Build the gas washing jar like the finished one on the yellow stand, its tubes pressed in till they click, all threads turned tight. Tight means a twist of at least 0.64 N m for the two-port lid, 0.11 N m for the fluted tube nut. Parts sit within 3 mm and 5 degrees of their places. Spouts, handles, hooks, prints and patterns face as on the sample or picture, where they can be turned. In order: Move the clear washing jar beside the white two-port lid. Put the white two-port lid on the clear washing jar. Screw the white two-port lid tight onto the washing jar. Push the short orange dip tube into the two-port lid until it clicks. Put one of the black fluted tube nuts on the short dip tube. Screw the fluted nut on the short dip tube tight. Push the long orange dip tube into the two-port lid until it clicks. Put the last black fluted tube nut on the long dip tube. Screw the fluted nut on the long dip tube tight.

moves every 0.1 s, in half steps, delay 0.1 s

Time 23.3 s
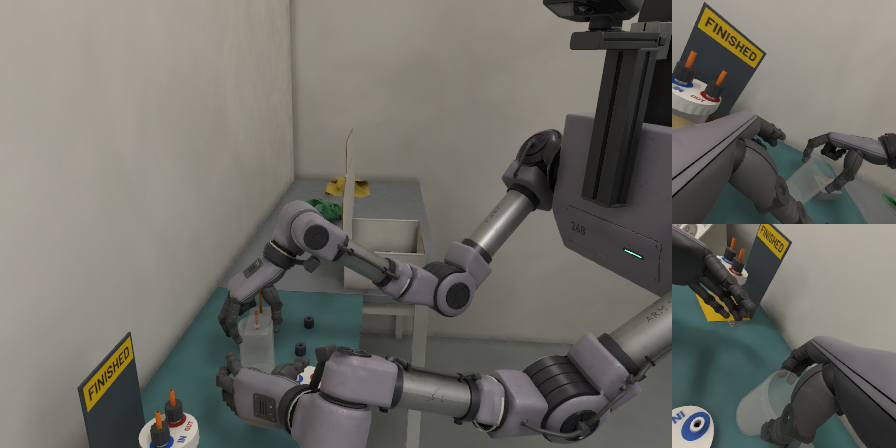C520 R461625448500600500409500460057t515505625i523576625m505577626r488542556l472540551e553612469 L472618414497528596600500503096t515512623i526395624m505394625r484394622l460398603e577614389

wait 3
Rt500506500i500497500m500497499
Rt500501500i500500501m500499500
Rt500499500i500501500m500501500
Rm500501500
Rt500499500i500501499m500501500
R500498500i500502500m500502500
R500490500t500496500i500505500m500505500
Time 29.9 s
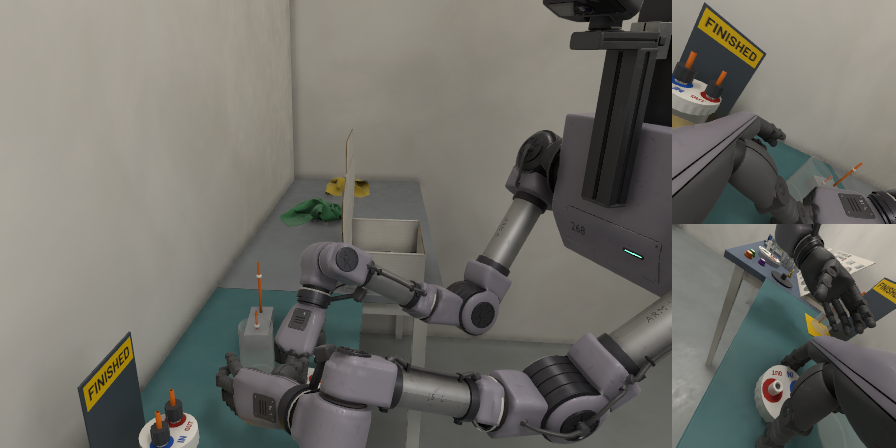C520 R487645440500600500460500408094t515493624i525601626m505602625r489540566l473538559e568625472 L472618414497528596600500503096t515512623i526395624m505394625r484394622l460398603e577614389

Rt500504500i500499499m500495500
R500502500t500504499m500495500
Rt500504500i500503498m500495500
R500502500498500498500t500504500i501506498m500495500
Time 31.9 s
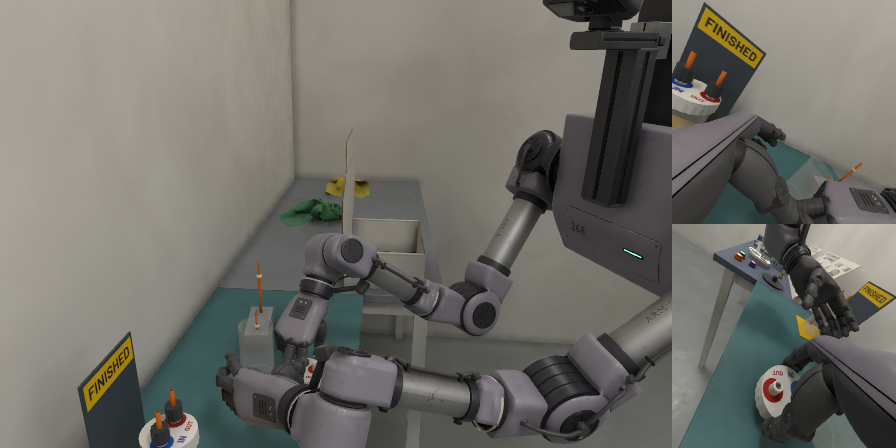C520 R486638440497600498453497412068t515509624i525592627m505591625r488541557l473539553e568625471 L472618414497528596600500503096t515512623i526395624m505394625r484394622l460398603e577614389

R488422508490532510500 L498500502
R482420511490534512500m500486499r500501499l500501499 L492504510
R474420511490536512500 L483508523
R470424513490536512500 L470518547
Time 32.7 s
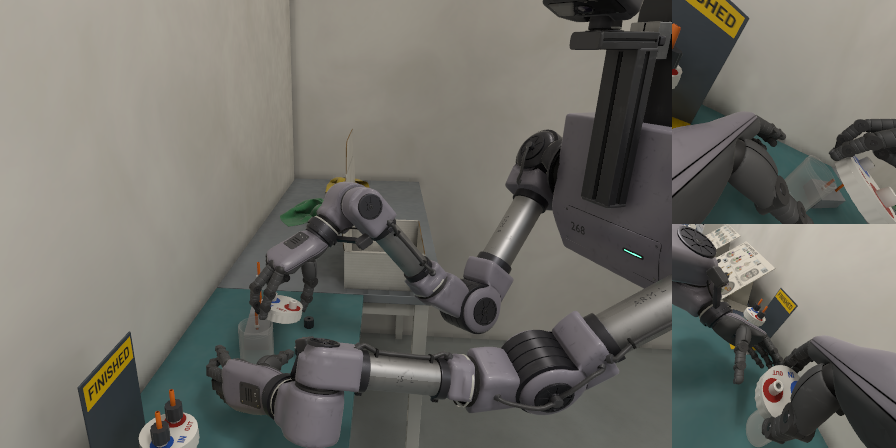C520 R476607444479597490419477447068t515509624i525592627m505591625r488542556l472540551e565619463 L464624430497527596600500503096t515512623i526395624m505394625r484394622l460398603e571608395

R462456511500534492500 L493518538
R460466514502534488500 L499510518500498500500
R459478516501534486500
R462502513502536488500
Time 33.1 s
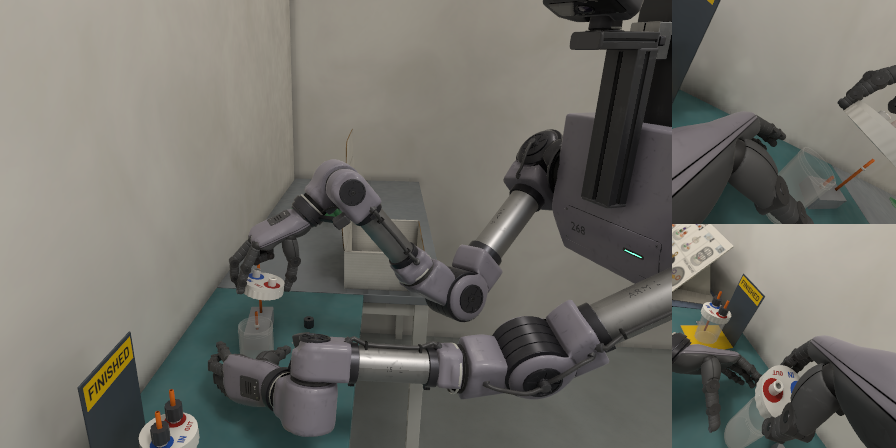C520 R467599448483598495406483469068t515509624i525592627m505591625r488542556l472540551e557611460 L463628437496527596600500504096t515512623i526395624m505394625r484394622l460398603e569604399

R468526511502536488500
R482546507501536486500
R490552504502534488500
R494552500500532488500
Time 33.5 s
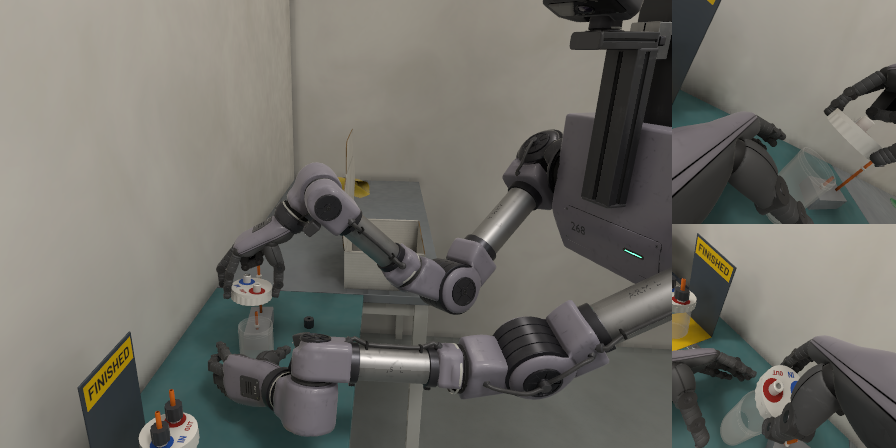C520 R462605450493600499400493495068t515509624i525592627m505591625r488542556l472540551e553607460 L463628437496527596600500504096t515512623i526395624m505394625r484394622l460398603e569605400

R498546500500528490500
R498536500502520492500
R500524500502514496500
R500512498500522498500
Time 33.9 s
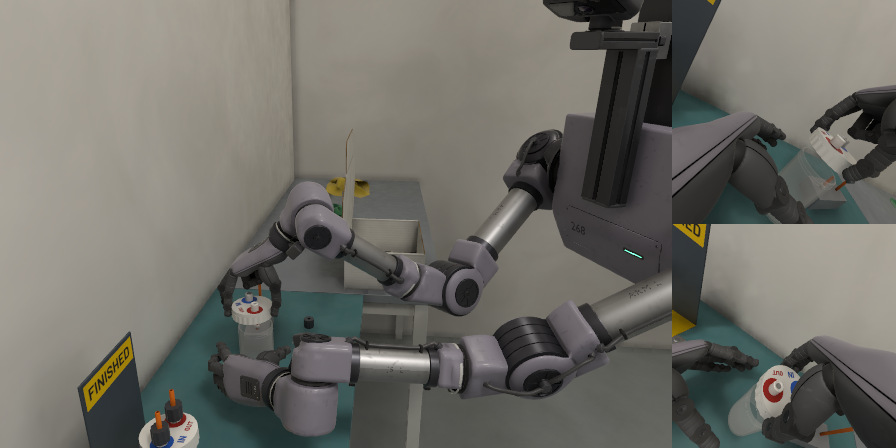C520 R462614450499600500401499513068t515509624i525592627m505591625r488542556l472540551e554607459 L463628437496527596600500504096t515512623i526395624m505394625r484394622l460398603e569605400

R500504498500536500500
R498500500500554500500
R498500500500570500500
R500498500500578500500
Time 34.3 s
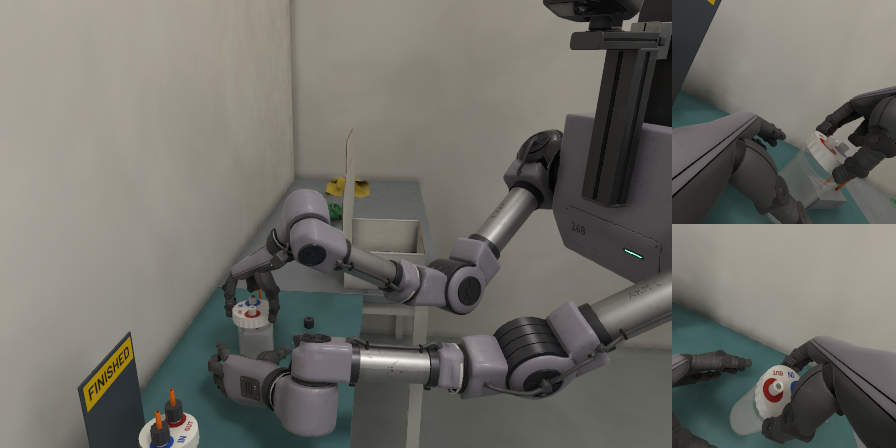C520 R462615450500600500410500543068t515509624i525592627m505591625r488542556l472540551e554605457 L463628437496527596600500504096t515512623i526395624m505394625r484394622l460398603e569605400

R500498500500576500500
R500498500502550502500
hold
R500500500500502500500
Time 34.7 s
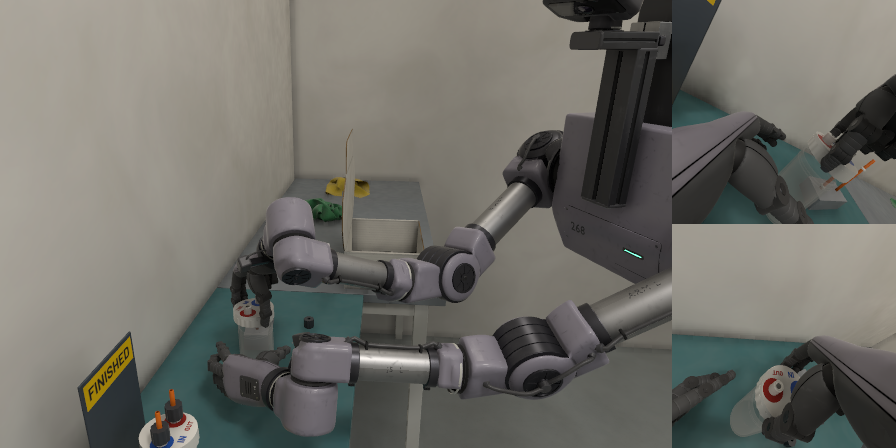C520 R462615450499600501436499577068t515509624i525592627m505591625r488542556l472540551e550597454 L462628437496527596600500504096t515512623i526395624m505394625r484394622l460398603e570605400

hold
Lt500499501i500501501m500502500r500502500l500501501
L500504508t500496501i500505501m500505500r500505500l501503502
L501510516m500505500
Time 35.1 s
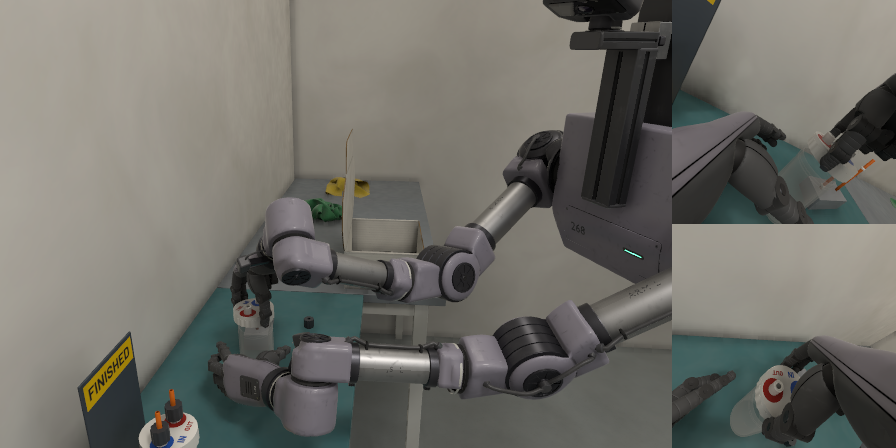C520 R462615450499600501436499577068t515509624i525592627m505591625r488542556l472540551e550597454 L463628437496527596600500504096t515511623i526396625m505395625r484395622l460399604e569605400

L501516526t500495501i500503500m500505500r500505500l501503501
L501516530t500494500i500499499m500505500r500505500l501504502
L501518532498500500500t500494500i500497498m500505500r500505500l501505502
L501518530t500495500i500496498m500505500r500505500l501505502
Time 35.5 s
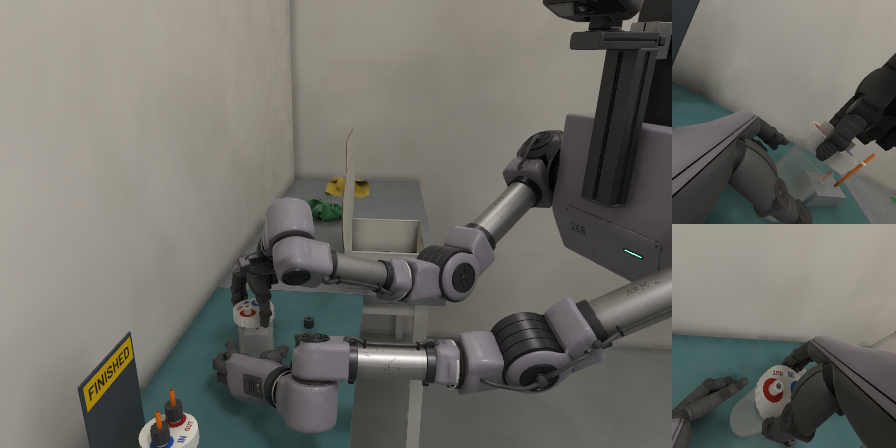C520 R462615450499600501436499577068t515509624i525592627m505591625r488542556l472540551e550597454 L463631443496527596600500504086t515504624i525405627m505402625r485402622l462405607e569604402

L501516526t500495500m500505500r500505500l501503501
L501512520t500494500m500505500r500505500l500502501
L500506512t500495500i501492498m500505500r500505500l501504501
Lt500495500m500505500r500505500l502507501
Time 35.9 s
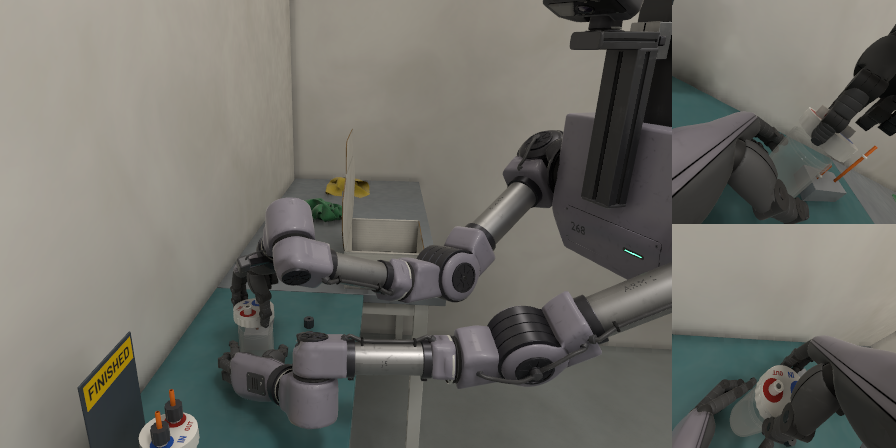C520 R462615450499600501436499577068t515509624i525592627m505591625r488542556l472540551e550597454 L463634448496528596600500504076t515497624i525405627m505408625r485408622l463409608e569603404

Lt500495500m500505500r500505500l502507501
Lt500495500m500505500r500505500l501505500
Lt500495500m500505500r500505500l501505500
Lt500496500m500505500r500505500l501504500
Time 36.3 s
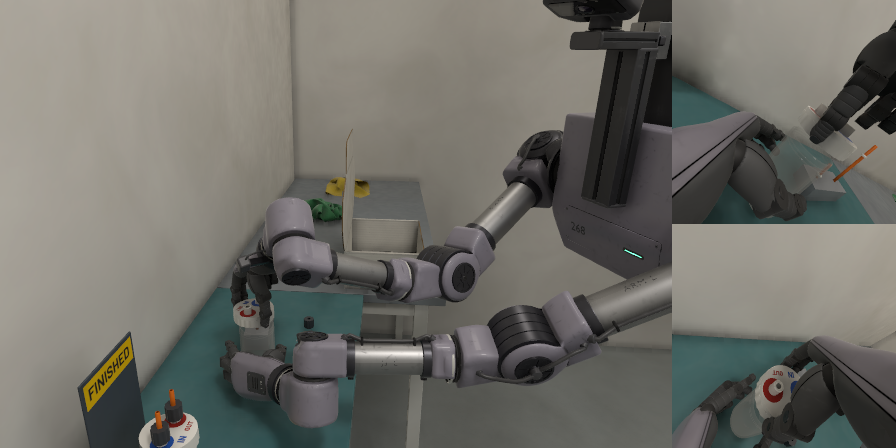C520 R462615450499600500436499577068t515509624i525592627m505591625r488542556l472540551e550597454 L463634448496528596600500504071t515492624i526397625m505414625r486414622l465418609e569603404

Lt500499500m500501500r500496500l500499501
Lt501476497i499512503m500506499l498491500
Lt503453487i498526504m500512498
Lt506442475i497534502m500519496r500498500
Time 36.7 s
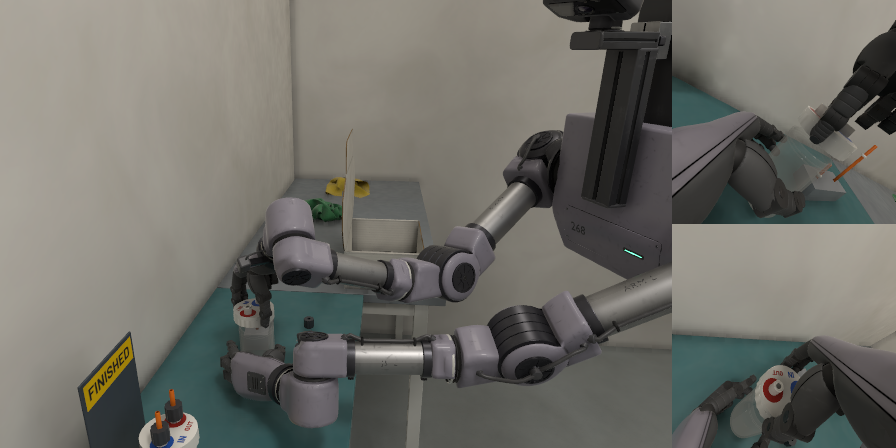C520 R462615450499600500436499577068t515509624i525592627m505591625r488542556l472540551e550597454 L463634448496528596600500504063t516486624i525404627m505412625r486412622l464413610e569603404

Lt505448477i498526500m500527494r501509500
Lt507447475i498527498m500531493r501512500l500502500
Ll501503500
Lt507446474i498524498r501511499
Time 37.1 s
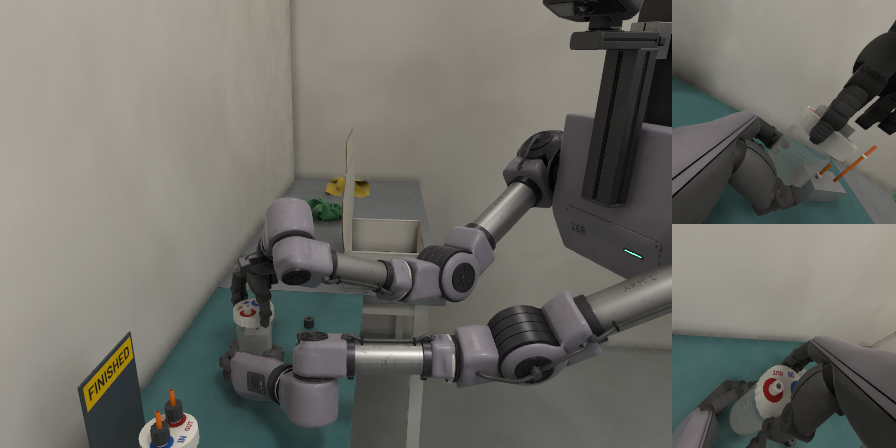C520 R462615450499600500436499577068t515509624i525592627m505591625r488542556l472540551e550597454 L463634448496528596600500504056t515483625i524413628m505412625r486413622l464414610e569603404

L502504500t507445473i499522498l500499499
L500508500
L500510500
L502512498
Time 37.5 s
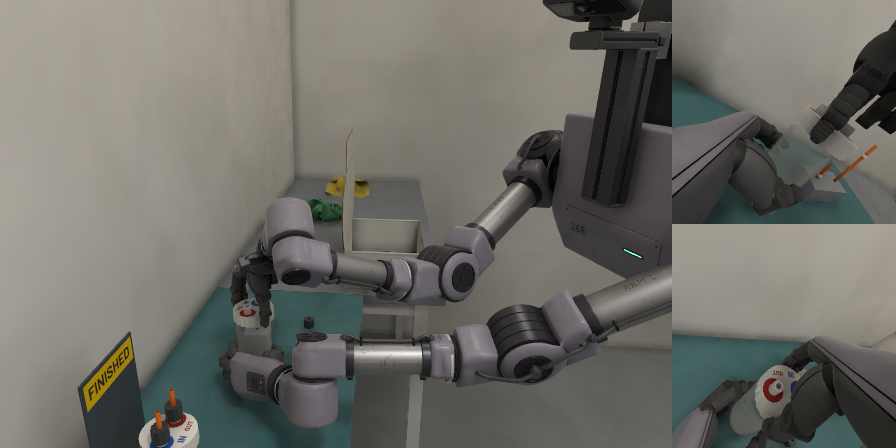C520 R462615450499600500436499577068t515509624i525592627m505591625r488542556l472540551e550597454 L463634448496528596600501504056t517483625i524412627m505412625r486414621l465418611e568602404

hold
L504512498
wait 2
L504512500t503446473i499524498r501510500
R502500498 L504512500498498500500
R502500494 L506512500496498500500
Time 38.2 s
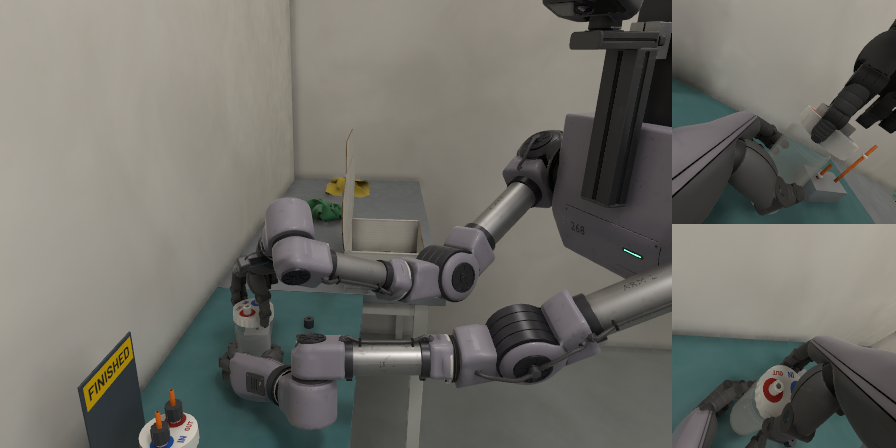C520 R461615450499600500436499577068t515509624i525592627m505591625r488542556l472540551e550597454 L463634448496528596600501504056t518483625i524412627m505412625r486414622l465418611e568602404

R502500494 L506514500496500500500i499523499
R502500494 L506514500498500500500
L506514500498500500500
R502500498
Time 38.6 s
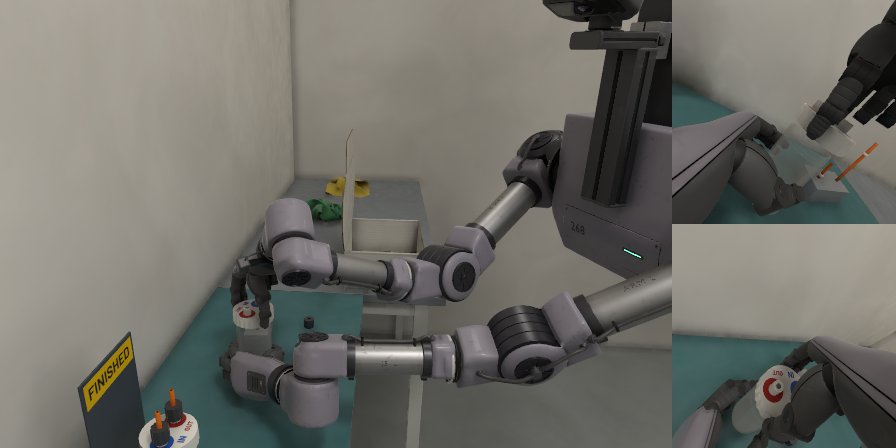C520 R462615449499600500436499577068t515509624i525592627m505591625r488542556l472540551e550596453 L463635448494530595600504505056t518483624i524412627m505412625r486414622l465418611e569603405

Lt502446473i499524498r501510499
Li499524498
Li499523498
Lt501445473i499523498
Li499523499
Li499523499
R504502500 Li499523499
Li499523499
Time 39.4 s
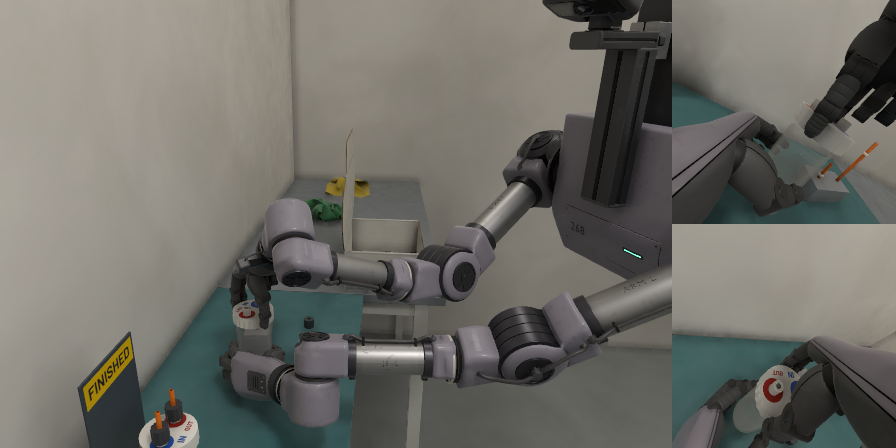C520 R462615449499600500436499577068t515509624i525592627m505591625r488542556l472540551e550596453 L463635449494530595600504505056t517483624i524412627m505412625r486414622l465418611e569603405

Li499523499
Lt501446474i499523499
Li499523499
R500502498500496500500 Li500523499
R498504498500488500500 Li500523499
R498508498500486500500 Li500523499
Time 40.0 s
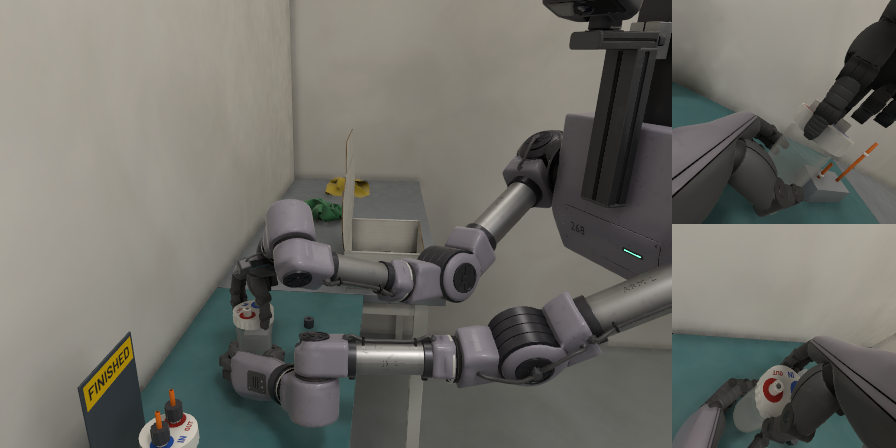C520 R462615448499600500434499576068t515509624i525592627m505591625r488542556l472540551e550597453 L463635449494530595600504505056t517483624i524412627m505412625r486414622l465417611e569603405

R500512500 Li500523499
R502514500 Li500523499
R502512500 Li500523499
R502512500 Li500523499
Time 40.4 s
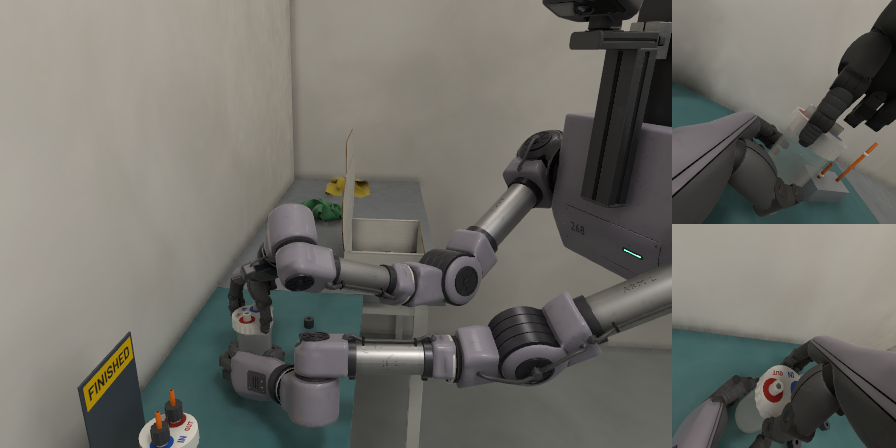C520 R461617448499600500431499572068t515509624i525592627m505591625r488542556l472540551e551599454 L463635449494530595600504505056t517483624i524412627m505412625r486414622l464417611e569603405

R502512500 Lt500446474i500523499
R502512500 Li500523499
R500510500 L506514500i500523499
R502508500 Li500523499
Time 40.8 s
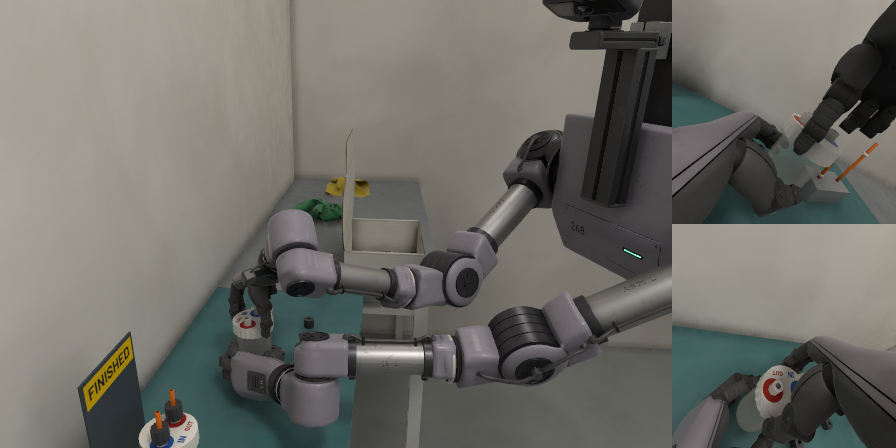C520 R461620448499600501431499572068t515509624i525592627m505592625r488542556l472540551e552600454 L463635448494530595600504505056t516483624i524412627m505412625r486414622l464417611e569603405

R502500500 L502500500500500500500i500523499
Li500523499
Li500523499
Li500523499
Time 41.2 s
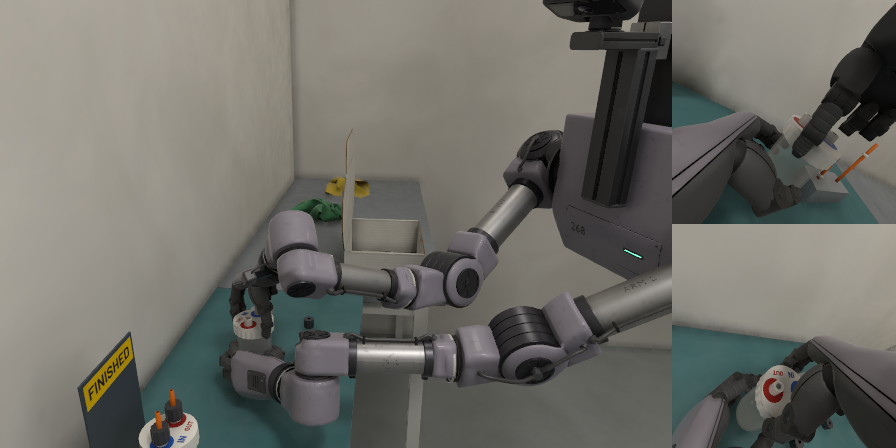C520 R461620448499600501431499572068t515508624i525592627m505591625r488542556l472540551e552600454 L463634448494530595600503505056t514483624i524412627m505412625r486414622l464417611e569603405

Li500523499
Li500523499
Lt503446474i500523499
R500502498498508498500 L502504500i500523499l500498499
R500502498498522498500 L504506500i500523499
R498502500498540498500 Li500522499
R498502500498554498500 L506508500498502502500t504446474i500523499
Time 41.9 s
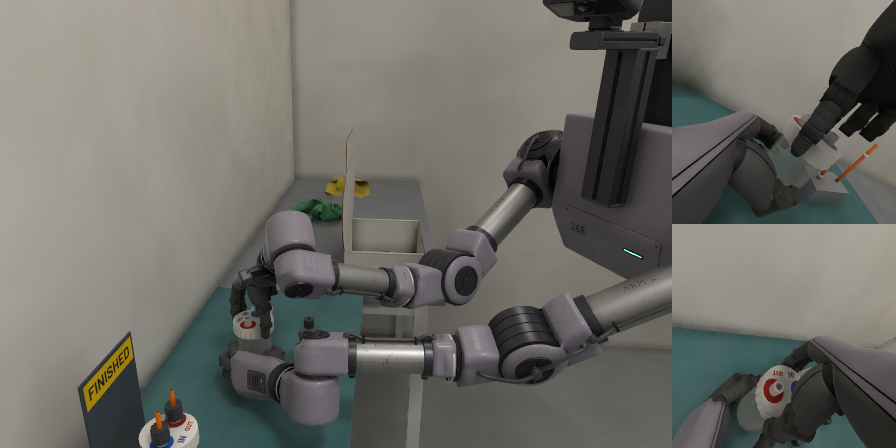C520 R461620448500600500436500577068t514509624i525592627m505592625r488542556l472540551e551598454 L463634449494530595600503505056t514483624i524412627m505412625r486414622l465418611e569603405

R498502498498562498500 L506510500i500523499
R500504498498564500500 Li500523499
R502504500500548500500 L508510500i500523499
Li500523499
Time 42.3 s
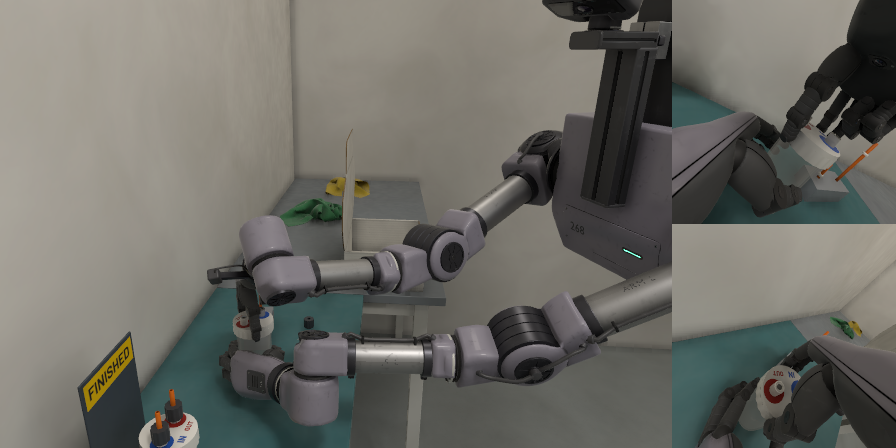C520 R461620448500600500473500596068t514509624i525592627m505592625r488542556l472540551e543584453 L463634448495530595600503504056t515483624i524412627m505412625r486414622l465418611e569603405

Li500523499
L506510500500500502500i500523499
Li500523499
Li500523499r500510499
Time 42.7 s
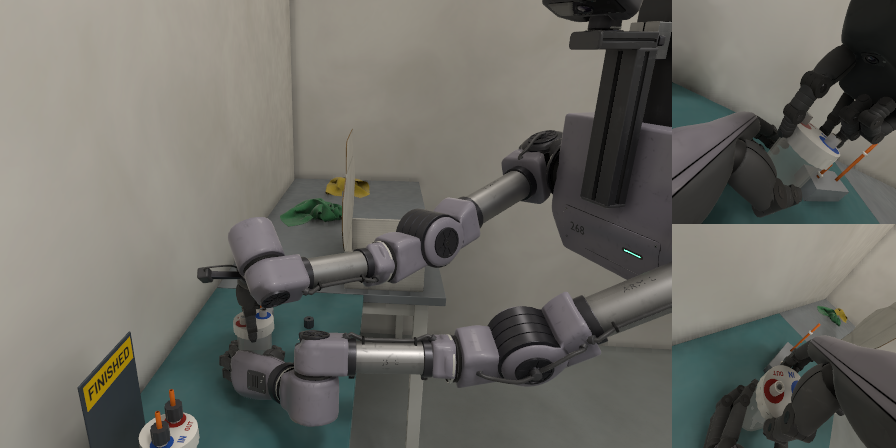C520 R461620448500600500483500598068t514509624i525592627m505592625r488542556l472540551e541579453 L463634448495530595600504504056t515483624i524412627m505412625r486414622l465418611e569603405

Rt502513499r500501500 Li500523499
R502502500t501506500m500494500 Li500523499
R504500502t499500500m500500501r500499500 Li500523499
R504500504498496500500t500499500i500501500m500501500r500499500 Li500523499
R502502502498494500500 Li500523499
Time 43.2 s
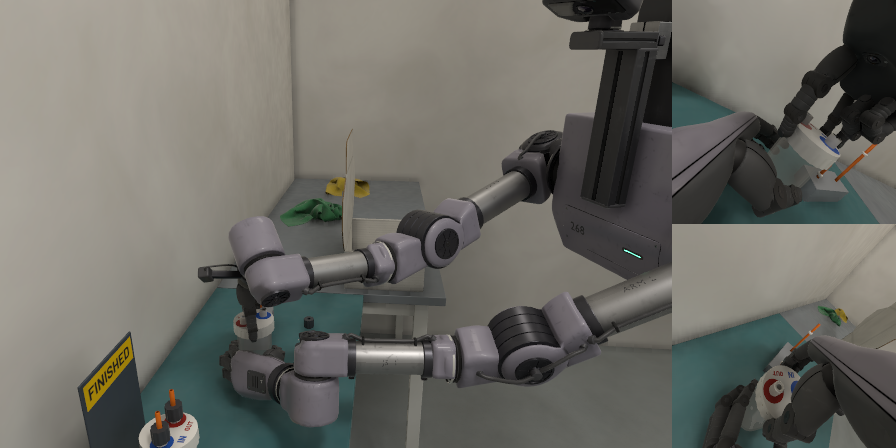C520 R461620449500600500482500598070t514507624i525592627m505593626r488542556l472540551e541580453 L463634448495530595600504504056t515483624i524412627m505412625r486414621l465418611e569603405

R500502500500470500500t500499500i500502500m500501500 L506510500i500523499r500510500
R500500500500438500500t499499500i500502500m500502500 Li500523499r500510500
R506502500500414498500t499498500i500502500m500503500 Lt504446474i500523499r500510500
R504502502500402500500m500502500 Li500523499r500510499
